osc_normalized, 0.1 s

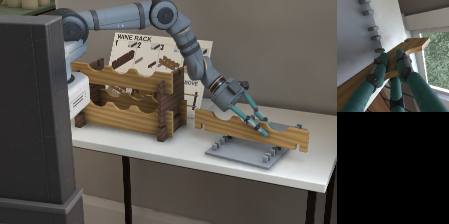R 398 -571 85, -25 -77 -58, 32 -63 71, 20. Base. Camera -1254 -669 786, 90 23 -36, 24 -97 -1

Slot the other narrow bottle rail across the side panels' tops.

[-0.002, 0.000, 0.136, 0.000, 0.000, 0.000, 0.99, 0.000, 0.000, 0.000]
